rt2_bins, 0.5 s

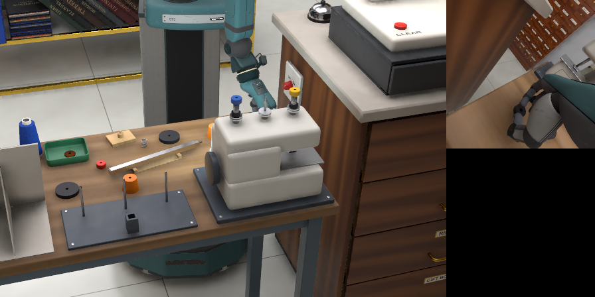R 421 221 6, 0 0 -100, 87 49 0, 7, tips 18 31 106, 18 63 107, 7 43 65. Camera 2134 -46 1090, -83 7 -56, 8 100 2

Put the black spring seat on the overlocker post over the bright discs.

0 148 125 180 127 129 120 255 128 129 128 128 128 128 128 129 127
